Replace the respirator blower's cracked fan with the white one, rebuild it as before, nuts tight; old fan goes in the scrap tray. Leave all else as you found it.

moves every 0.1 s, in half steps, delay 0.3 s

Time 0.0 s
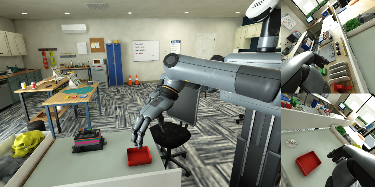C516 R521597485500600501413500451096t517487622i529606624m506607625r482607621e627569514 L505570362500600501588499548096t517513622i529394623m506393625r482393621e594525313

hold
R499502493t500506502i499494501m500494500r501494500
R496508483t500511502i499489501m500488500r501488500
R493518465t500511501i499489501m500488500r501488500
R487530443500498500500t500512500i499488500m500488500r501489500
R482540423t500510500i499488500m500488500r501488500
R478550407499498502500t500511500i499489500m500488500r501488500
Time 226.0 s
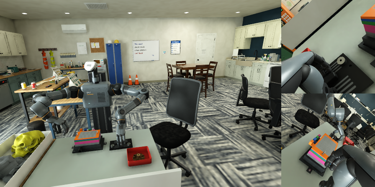C516 R353634482500600500599500513037t517520623i526573625m506574625r485574621e284592550 L454668496500600500491500600039t517481623i526426624m506426625r485425621e506603592

Lt500496500i500504500m500506500r500505500
Lt500496500i500504500m500506500r500505500
Lt500496500i500504500m500506500r500505500
Lt500496500i500504500m500506500r500505500
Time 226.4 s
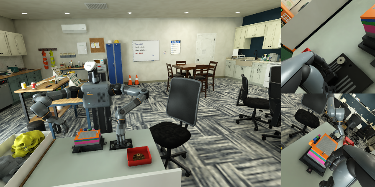C516 R353634482500600500599500513037t517520623i526573625m506574625r485574621e284592550 L454668496500600500491500600026t517476624i525432624m506434625r486433621e506603592

Lt500495500i500504500m500501500r500505500
Lt500495500i500504500r500505500
Lt500495500i500504500r500505500
Lt501500500i500505500r500505500
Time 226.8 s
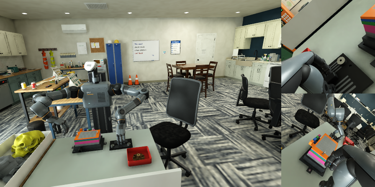C516 R353634482500600500599500513037t517520623i526573625m506574625r485574621e284592550 L454668496500600500491500600017t517472624i525437625m506440625r486439621e506603592

Lt501495499i500502499m500503499r500502499
Lt501487496i500505498m500505498r500503499
Lt502479493i499507496m500506497r500503499
L500498500t502479493i499509497m500505498r500503499
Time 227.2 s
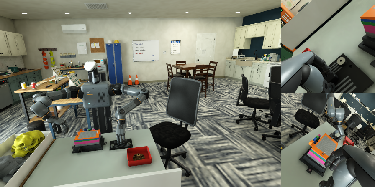C516 R353634482500600500599500513037t517520623i526573625m506574625r485574621e284592550 L454668496500600500491500600014t516470624i525440625m506439625r486442622e506603592

L500492500i499510497m500506498
L500486500r500504499
L500482500i499511496
L500486500
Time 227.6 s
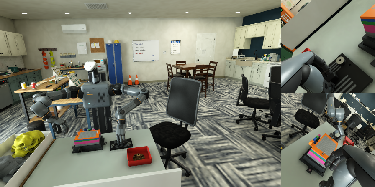C516 R353634482500600500599500513037t517520623i526573625m506574625r485574621e284592550 L454668496500600500491500600011t517468623i525440624m506441624r487443621e506603592

hold
L500498500
hold
hold
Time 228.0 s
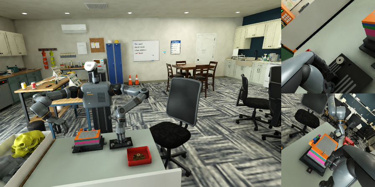C516 R353634482500600500599500513037t517520623i526573625m506574625r485574621e284592550 L454665496500600500491500600011t517468623i525440624m506442625r487444622e506601592

L499484502
L497468501500502500500
L491446501499504497500
L482428501499506497500
L472418504500506500500
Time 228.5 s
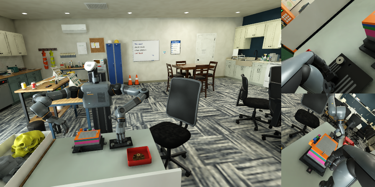C516 R353634482499600500599500513037t517520623i526573625m506574625r485574621e284592550 L454664496500600500491500600011t517468624i525440624m506442625r487444622e506601593

L464414503500506500500e494466489
L458418502e488466478
L450424501500504500500
L437446500
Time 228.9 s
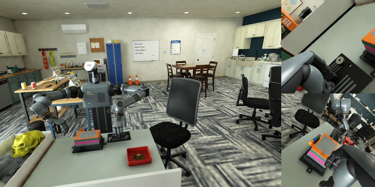C516 R353634482499600500599500513037t517520623i526573625m506574625r485574621e284592550 L450648496501600499496501600011t517468624i525440624m506442625r487444622e506593591

L424470501
L411488500t501480493r500504498
L405496500
L403500499
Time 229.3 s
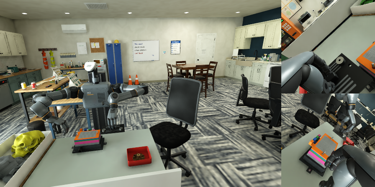C516 R353634482499600500599500513037t517520623i526573625m506574625r485574621e284592550 L440634496501600499498501600011t517468624i525440624m506442625r487444622e503590586

L402502501e448506437
L402500501e443502440
L406502502e439504444
L417504502e442506452
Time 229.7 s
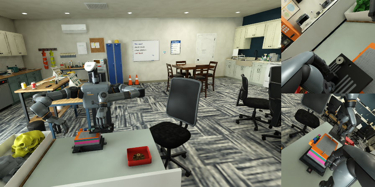C516 R353634482499600500599501513037t517520623i526573625m506574625r485574621e284592550 L419633496501600500498500600011t517468623i525440624m506442625r487444621e494593573

L433506500e450506464
L461512501e470504479
L485514500
hold
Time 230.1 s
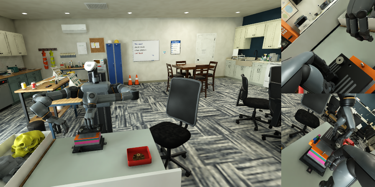C516 R353634482499600500599500513037t517520623i526573625m506574625r485574621e284592550 L399634496501600500498500600011t517468623i525440624m506442625r487444621e481594561

hold
hold
L499500502t500481494i499510497
hold
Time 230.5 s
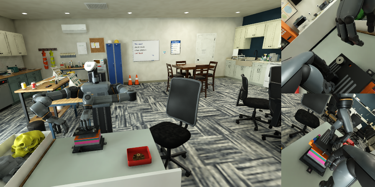C516 R353634482499600500599500513037t517520623i526573625m506574625r485574621e284592550 L393636496501600499498501600011t517468623i525440624m506442625r487444621e476595558

hold
L502504501500502500500
L502510501
L501512498
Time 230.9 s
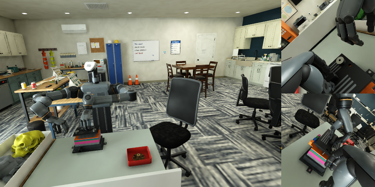C516 R353634482500600500599500513037t517520623i526573625m506574625r485574621e284592550 L393636496501600499498501600011t517468624i525440625m506442625r487444621e477595558

L500514500
L500514500
L500510500
L500506500
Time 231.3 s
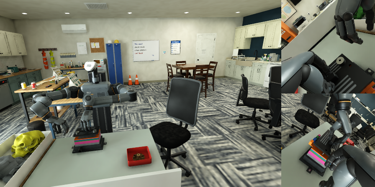C516 R353634482500600500599500513037t517520623i526573625m506574625r485574621e284592550 L394638496501600499499501600011t517468624i525440625m506442625r487444621e477596558

hold
hold
hold
L499498502499500502500
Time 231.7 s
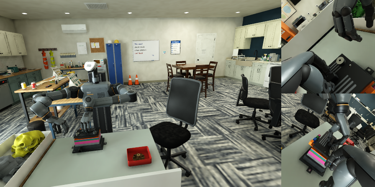C516 R353634482500600500599500513037t517520623i526573625m506574625r485574621e284592550 L394641496501600499499501600011t517468624i525440625m506442625r487444621e477597558

L499500502497500503500
L500502500
L500506500
L500508500
L500508500
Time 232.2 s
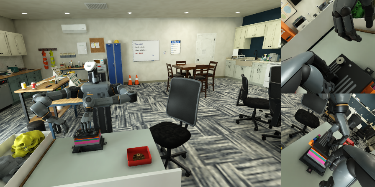C516 R353634482500600500599500513037t517520623i526573625m506574625r485574621e284592550 L393641496500600498499502600011t517468624i525440625m506442625r487444621e477598559

L500508500
L499508502
hold
hold
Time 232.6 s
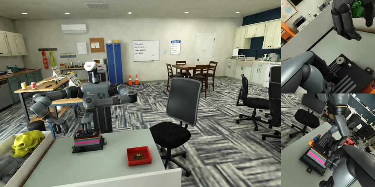C516 R353634482500600500599500513037t517520623i526573625m506574625r485574621e284592550 L393643496500600498499502600011t517468624i525440625m506442625r487444621e478599559

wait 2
Lt500490497i500505498m500503499r500502499
Lt500501500i500501500m500501500r500501500
Li500499500m500499500r500499500
Lt500501500i500498500m500498500r500498500
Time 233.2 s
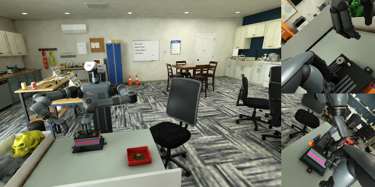C516 R353634482500600500599500513037t517520623i526573625m506574625r485574621e284592550 L393644496500600498499502600011t517468624i525440625m506442625r487444621e477599559

Lt500501500i500498500m500497500r500497500
Lt500502500i500497500m500497500r500497500
Lt500508500i501492500m500491500r499489500
Lt500514500i501489500m500488500r499489499
Lt500514499r499488500
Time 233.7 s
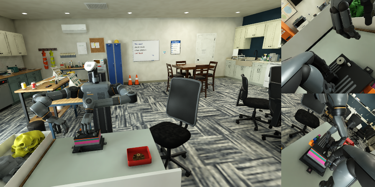C516 R353634482500600500599500513037t517520623i526573625m506574625r485574621e284592550 L393644496500600498499502600016t517470624i525438625m506439625r486441621e477599559

Lt500511499r499492500
Lt500507499
Lt500499500r500498500
L500498500t500495501
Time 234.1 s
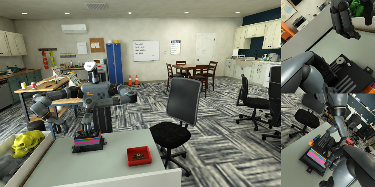C516 R353634482500600500599500513037t517520623i526573625m506574625r485574621e284592550 L393644496500600498499502600039t517483623i526427625m506428625r485429621e477599559

Lt500494501
L500488500
L500474500t500498500
R506500502 L504466500500510500500
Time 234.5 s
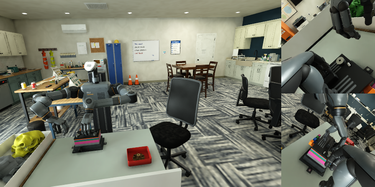C516 R353634482500600500599500513037t517520623i526573625m506574625r485574621e284592550 L393644496500600498499502600039t517482624i526426625m506427625r485426621e477599559

R514498503 L510470498500526500500
R526498504 L517478496501542498500
R537498504 L522486494503556499500
R539498505 L524492495502562501500e540484529
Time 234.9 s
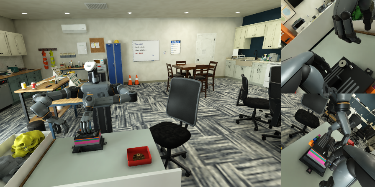C516 R354634483500600500599500512037t517520623i526573625m506574625r485574621e284592549 L394638496500600498508502600037t517480624i526426625m506427625r485426621e480597560

R539498505 L525494493500564500500
R539498505 L525494493501564498500
R539500505 L525494493501564498500
R538504507 L525496493500562500500
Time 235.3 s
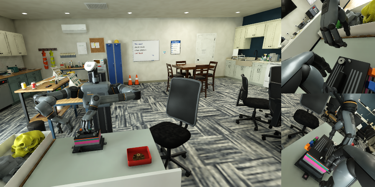C516 R362633483499600501599500513037t517520623i526573625m506574625r485574621e286593548 L398636495500600499545501589037t517480624i526426625m506427625r485426621e486595565

R536504506498500499500 L525498493500560500500
R536504506 L525502493501558498500
R536504506 L525504493501554498500
R533504505 L525506493501550498500
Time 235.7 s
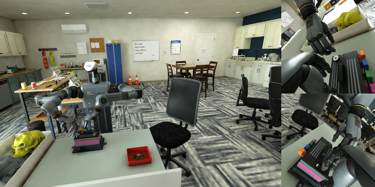C516 R371634485499600500599500513037t517520623i526573625m506574625r485574621e291594544 L405635493499600499584501554037t517480624i526426625m506427625r485426621e489594568

R527502503 L524506495501544498500
R518502503 L517504496500530500500
L507502499500514500500
hold
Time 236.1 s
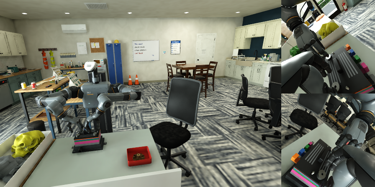C516 R378635485500600500599500513037t517520623i526573625m506574625r485574621e294595543 L409636491500600500598500522037t517480624i526426625m506427625r485426621e487596565

hold
R500500500
R500506500e500494500 L500508500
R499518502 L500518500499498497500
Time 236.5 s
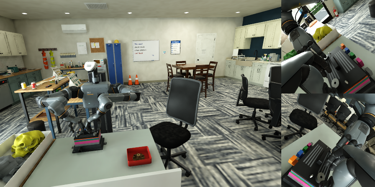C516 R379635486500600500599500513037t517520623i526573625m506574625r485574621e295595542 L411636491500600500599500512037t517480624i526426625m506427625r485426621e485597564

R497526501 L499526502
R497528501 L499526502
R499526502 L500524500
R500520500 L502520501e500504500
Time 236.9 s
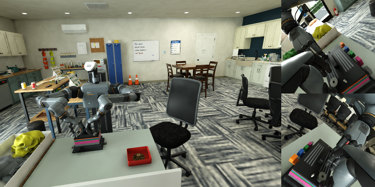C516 R379638486500600500599500513037t517520623i526573625m506574625r485574621e294595542 L411639491501600500599499513037t517480624i526426625m506427625r485426621e485598564

R500512500 L502514501e500502500
Le502496501
hold
Ri500501500m500501500
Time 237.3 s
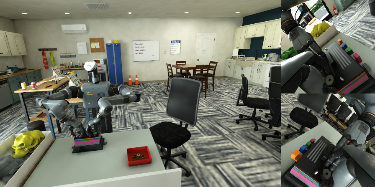C516 R379643486500600500599500512037t517520623i526573625m506574625r485574621e294597542 L411644491501600500599499513037t517480624i526426625m506427625r485426621e485599564

hold
Rt500505500i499494500m500494500r501494500 Lt500494500i499506500m500506500r501506500
Rt500511500i499489500m500488500r501489500 Lt500489500i499511500m500512500r501511500
Rt500511500i499488500m500488500r501488500 Lt500488500i499513500m500512500r501512500
Rt500509500i499494500m500494500r500494500 L500502500t500493500i499506500m500506500r501506500
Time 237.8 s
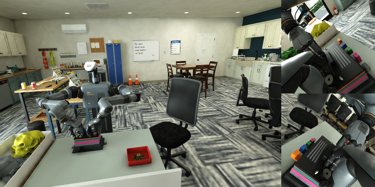C516 R379643486500600500599500512037t517520623i526573625m506573625r485574621e294597542 L411644491501600500599499513037t517480624i526426625m506427625r485426621e485599564

R500504500t500498500m500499500r500495500 Lt500500499m500502499r500505500
Rt500504499i500496499m500499499r500496500 Lt501494498i500504498m500502498r500505500
Rt501510496i499493497m500497498 Lt501488496i499507497m500504498
Rt502515495i499491497m500496498 Lt502484495i499509497m500504498
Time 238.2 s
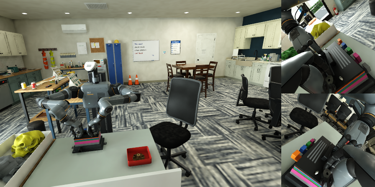C516 R379643486500600500599500512019t517528624i525565625m506563625r486562621e294597542 L411644491501600500599499513019t517472624i525436625m506437626r486437621e485599564

Rt502514496 Lt502485496
R498502499t502514496i499490497m500495498r500498500 Lm500505498r500501500
hold
hold
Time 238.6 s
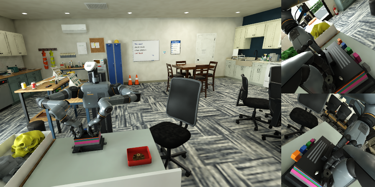C516 R379643486500600500599500512017t517529623i525564624m506563624r486559621e294597542 L411644491501600500599499513017t517471623i525437624m506437624r486442621e485599564

R498498499 L500496500
R498492499 L500488500
R499484502 L499480502
R498478506 L501478509
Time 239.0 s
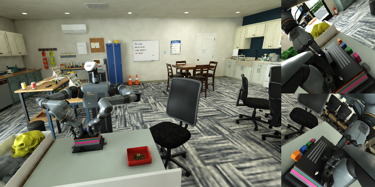C516 R379643486500600500599500512017t517530623i525564625m506563624r487557621e294597542 L411644491501600500599499513017t517470623i525436625m506437624r487443621e485599564

R494482515 L505484519
R487490525 L509492530
R485498526 L510498532
R487500521 L508502527
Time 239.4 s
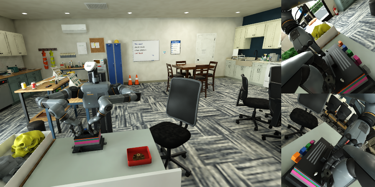C516 R378639487500600500599500512017t517530623i525564625m506562624r487557621e293596543 L411640493501600500599499513017t517470623i525436625m506437624r487443621e487597566

R495502513 L504502517
L501500507
R500500500
hold
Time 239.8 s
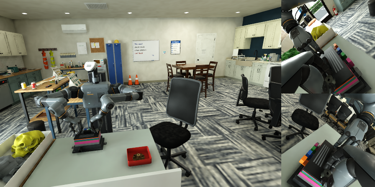C516 R376639492500600500599500512017t517530623i525564625m506562624r487557621e289595546 L413640499501600499599499513017t517470623i525436625m506437624r487443621e490597569

hold
hold
hold
R499498502
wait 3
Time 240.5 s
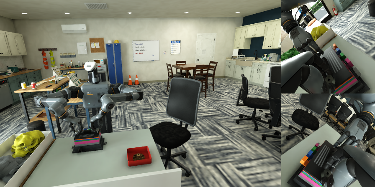C516 R376639492500600500599500513017t517530623i525564625m506562624r487557621e289595546 L413640499501600500599499513017t517470623i525436625m506437624r487443621e491597570

R500502500 L498502499
R501504498 L497504501
R501508498 L499506502
R500510500 L500510500
R499512502 L500512500
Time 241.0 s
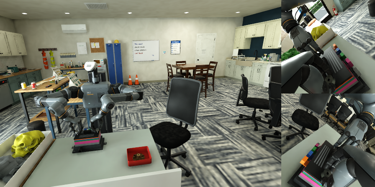C516 R376639492500600500599500513017t517530623i525564625m506562624r487557621e288595546 L413640499501600500599499513017t517470623i525436625m506437624r487443621e491597569

R499512502 L500510500
R500506500 L500506500
hold
hold
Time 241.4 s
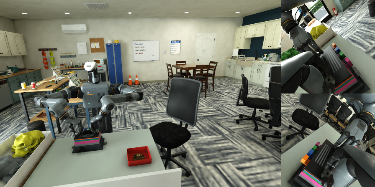C516 R376641492500600500599500512017t517530623i525564625m506562624r487557621e288596546 L413642499501600500599499513017t517470623i525436625m506437624r487443621e491598570

hold
R500500500505500498500t501507499i500495499m500498500 L500498500505500504500t501493499i500504499m500502500
R500498500510500496500t500501500i500499500m500500501 L500498500510500508500t500499500i500499500m500500501
R501498498513500495500t500499500i500501500m500501500r500501500 L500498500511502509500t500501500m500499500r500499500
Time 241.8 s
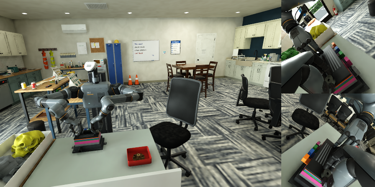C516 R376642492500600500599500512017t517529623i525563624m506562624r487557621e288597546 L413643499501600500599499513017t517470623i525437624m506437624r487443621e491599570

R496500500511498494500t500499500i500502500m500502500r500502500e506500496 L504498500510502508500t500501500i500498500m500498500r500498500
R477502514506500496500t500499499i500503499m500503499r500503500 L520502504t500502500i500498500m500497499r500497500
R461504532503500499500t500498500i500503500m500503500r500504500 L533504503502500501500t500503500i500497500m500497499r500496500
R472504553t500492500i501509500m500507499r499512500 L525502480t500508500i501493500m500492499r499488500
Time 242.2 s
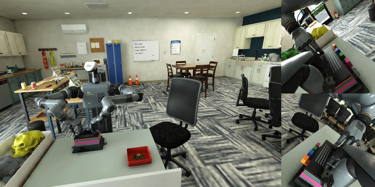C516 R376642492503600506599497512019t517527623i525564625m506563625r487557621e289598545 L413643499496600505599503513019t516472624i525436625m506437625r487443621e490600569

R486502561t500486500i501514500m500507497r498520500 L513502458t500513500i501491499m500490498r498480500
R481508551t500488500m500505496r498520499 L522502463t500512500i501494498m500486499r498482500
R473512528m500504497r498520501 L532514496i501494499m500485501r499485500
R486514492m500498498r498519501 L525516539i500499500m500486503r499495500
